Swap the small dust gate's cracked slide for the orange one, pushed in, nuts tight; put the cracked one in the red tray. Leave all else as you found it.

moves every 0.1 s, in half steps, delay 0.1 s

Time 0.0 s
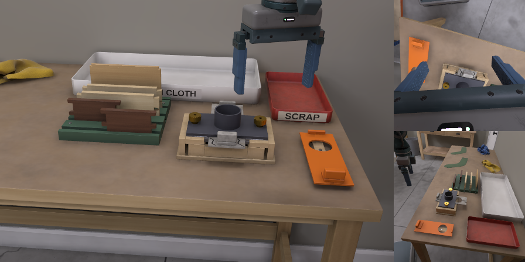C528 R535568416500600499405500470110e584489346

hold
R500502507500510500500
R502504516500526500500
R503508530500548500500
R502510546500570500497
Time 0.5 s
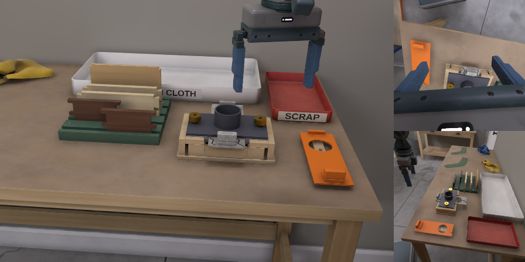C528 R535569418500600499401500483110e583489348

R502514560501588502500
R504516566501598502492
R506516565501600502500
R503516565500602500490
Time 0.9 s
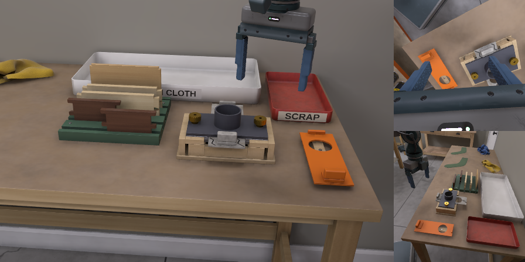C528 R536572433499600499417500556099e578491359

R504516566500602500500
R504516566501602502489
R504516566503602500500
R504516566502602499490
